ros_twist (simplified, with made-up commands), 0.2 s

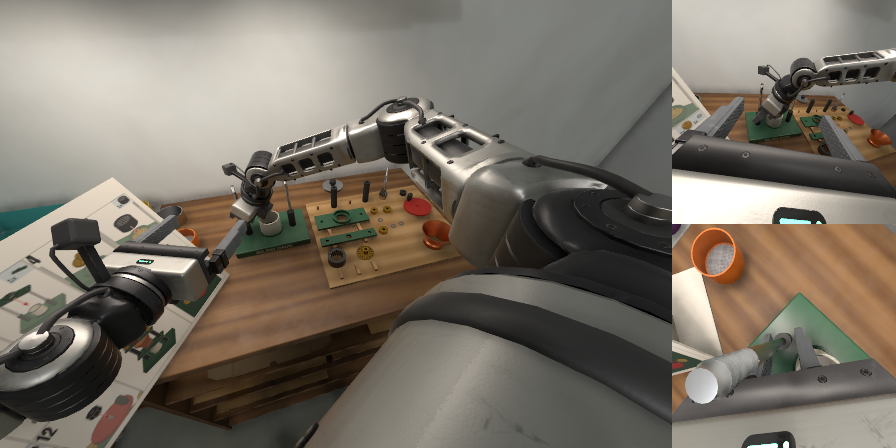R 595 -196 62, 42 22 -88, 47 -88 0, 30. L 431 -88 241, 63 -76 -17, -77 -64 0, 106. Base. Head -44 44. Camera 99 -57 498, 52 -50 -69, -70 -72 0

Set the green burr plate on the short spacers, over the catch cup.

right_twist: {linear: {x: -0.021, y: -0.011, z: 0.054}, angular: {x: 0.00, y: 0.00, z: 0.00}}
right_gripper: {position: 0.030}
left_twist: {linear: {x: 0.000, y: 0.000, z: 0.000}, angular: {x: 0.00, y: 0.00, z: 0.00}}
left_gripper: {position: 0.106}
cmd_vel: {linear: {x: 0.000, y: 0.000}, angular: {z: 0.00}}
head: {pan: 0.00, tilt: 0.00}
